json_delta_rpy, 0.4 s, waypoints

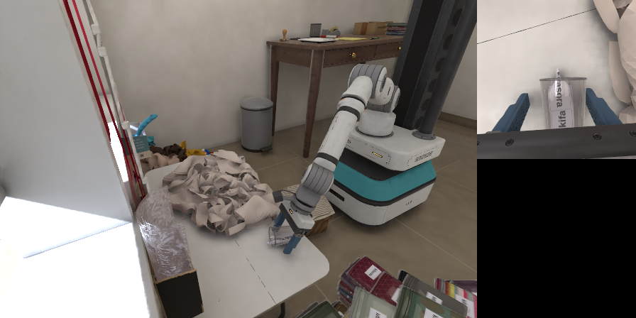R 779 255 22, 40 -10 -91, -21 -98 1, 77. Camera 1116 664 611, -38 -78 -50, -89 46 -3

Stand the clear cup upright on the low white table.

{"arm": {"position": {"x": 9.8, "y": 0.8, "z": -3.8}, "rotation": {"roll": 4.5, "pitch": 17.8, "yaw": 1.3}}}
